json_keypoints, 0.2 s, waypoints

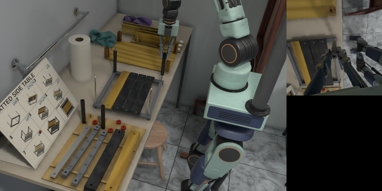R 348 -298 193, 0 1 -100, -99 -17 -1, 18. Camera 135 1094 1049, 17 -76 -63, -96 -27 7
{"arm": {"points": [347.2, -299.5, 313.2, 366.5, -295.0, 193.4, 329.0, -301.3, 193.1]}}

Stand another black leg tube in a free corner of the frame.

{"arm": {"points": [347.0, -299.0, 285.2, 363.6, -295.4, 165.3, 331.8, -300.8, 165.1]}}
